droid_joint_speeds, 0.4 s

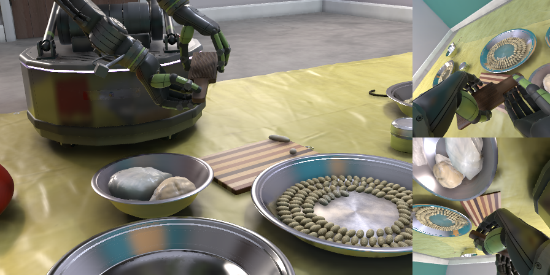R joints 35 -9 -78 29 107 -27 118, 433 190 207, 38 92 -13, -35 1 -94, 12, tips 15 31 124, 21 58 125, 4 57 126, -12 58 122, -28 59 109. L joints -1 15 -34 101 -25 -99 101, 344 219 251, 1 1 -100, -36 -93 -1, 62, tips 14 -10 124, 20 -90 127, 4 -82 126, -13 -82 122, -27 -85 109. Torso joints 7. Camera 1463 89 490, -93 11 -35, 13 99 -3

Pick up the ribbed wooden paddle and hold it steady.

[0.00, 0.00, 0.00, 0.00, 0.00, 0.00, 0.00, 1.00, 0.000, -0.007, 0.001, 0.000, -0.014, 0.000, 0.000, 0.003, -0.001, 0.000, 0.003, -0.001, 0.001, 0.002, 0.001, 0.00, 0.00, 0.00, 0.00, 0.00, 0.00, 0.00, 0.51, 0.000, 0.000, 0.000, 0.000, 0.000, 0.000, 0.000, 0.000, 0.000, 0.000, 0.000, 0.000, 0.000, 0.000, 0.000, 0.000]
